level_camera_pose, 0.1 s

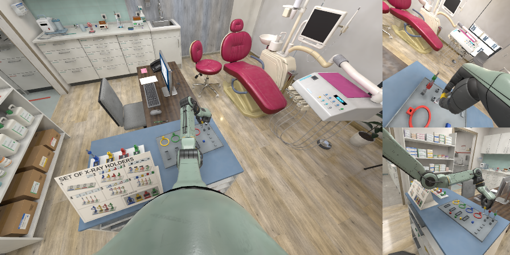R 82 746 672, 0 100 1, 93 0 38, 1, tips 20 41 149, 21 69 150, 8 52 82, -13 49 73. Base. Camera 871, 0 77 64, 100 0 0
R521686418500600501593500538001t500500500i500500500m500500500r500500500 B500500500

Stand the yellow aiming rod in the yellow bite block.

R508683414500600500588500548000t501506499i501493498m500500497r500501498
